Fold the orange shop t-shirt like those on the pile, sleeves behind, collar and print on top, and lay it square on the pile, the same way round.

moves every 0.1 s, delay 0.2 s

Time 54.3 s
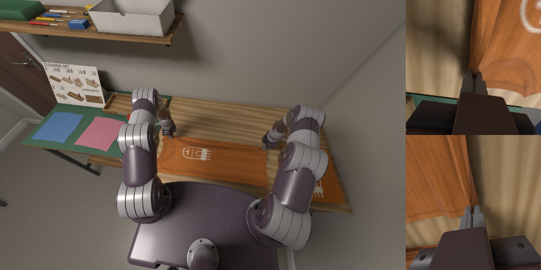C557 R602713365500600500514500599006e587596330 L450712385500600500486500401006e454596348

R501505506 L501506506
R501503503 L501503503
L500500501
hold
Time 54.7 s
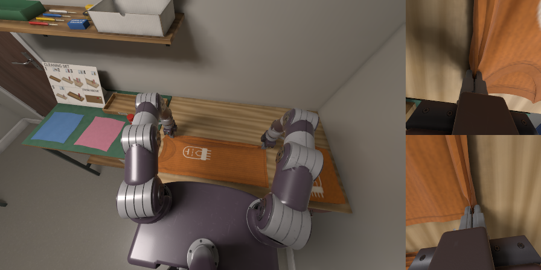C557 R603716368500600500514500599006e586601331 L450715388500600500486500401006e454600349

hold
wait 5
R500499499500500500516 L500499499500500500516
hold
hold
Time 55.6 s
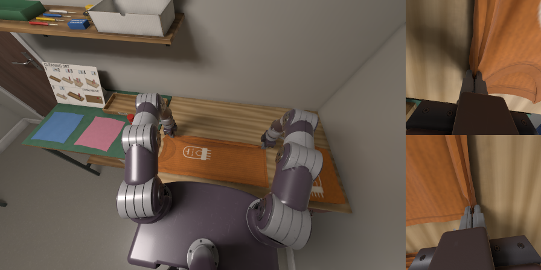C557 R603716368500600500514500599006e586601331 L450715389500600500486500401007e454600349

hold
R499499501500500500508 L500500500500500500508
R500499504 L500500504
R501499509500500500510 L501500509500500500510
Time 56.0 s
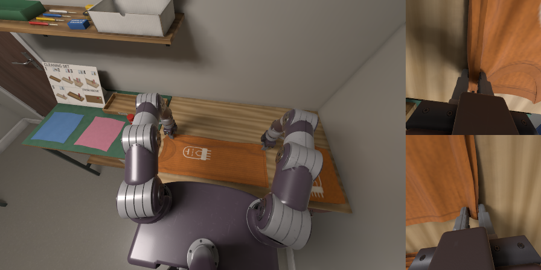C557 R603716368500600500514500599030e586601331 L450715389500600500486500401030e454600349

R502498514 L502499514
R502496516500500500510 L503496516500500500510
R503492516 L503492516
R502487514500500500510 L502487514501500500510
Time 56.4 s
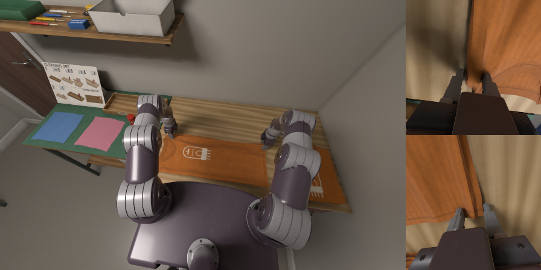C557 R603716373500600500514500599049e586605332 L451715393500600500486500401050e455604350

R501481509 L501482508
R500476504501500500510 L500476504501500500510
R499471498 L500471499
R499470496 L499469496
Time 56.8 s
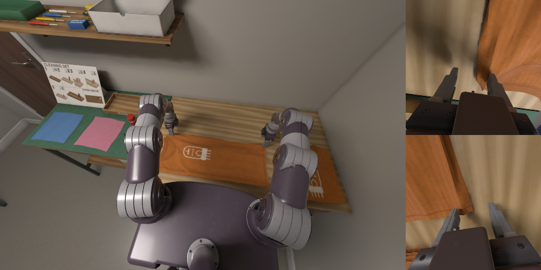C557 R604711378500600500514500599059e585604332 L451711398500600500486500401060e455602350

R499473494 L499474494
R499481494 L499482494
R500490496 L500490496
hold
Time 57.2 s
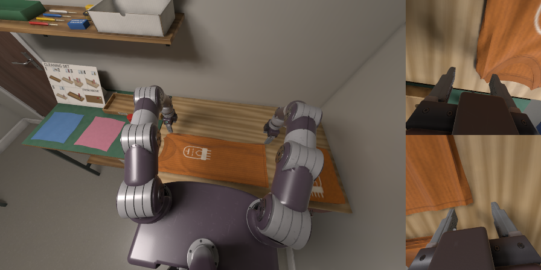C557 R604699377500600501514499599069e585591330 L451698397500600501486501401070e455590349

hold
hold
B500499502
B499493510
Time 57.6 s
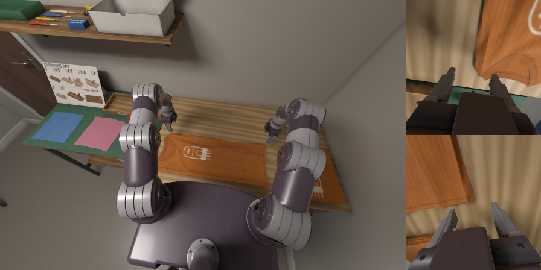C557 R604697376500600500514500599069e585590330 L451697397500600500486500401070e455589348

B497483525
B495472541
B493463554
B492457564
